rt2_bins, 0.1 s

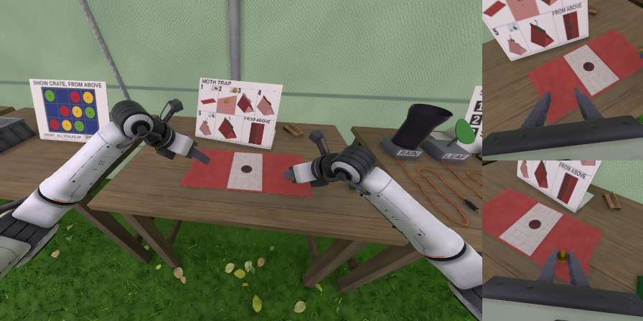R 569 -128 76, 60 24 -76, 37 -93 0, 26. L 570 202 125, 53 -22 -82, -38 -92 0, 60. Base. Head 6 41. Camera 154 8 493, 75 8 -66, 10 -99 0

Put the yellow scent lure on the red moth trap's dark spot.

0 136 144 126 127 131 127 214 128 128 128 128 128 128 135 128 128 128 128 128
